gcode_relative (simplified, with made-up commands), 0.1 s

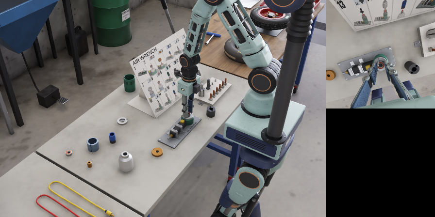R 361 -9 894, 0 0 -100, -5 -100 0, 26. Base. Camera -330 1188 2029, 44 -64 -63, -83 -56 -1

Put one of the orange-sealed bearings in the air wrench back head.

G91 G1 X-0.4 Y0.3 Z-0.5 A0.1 B0.1 C-0.5 S38.9
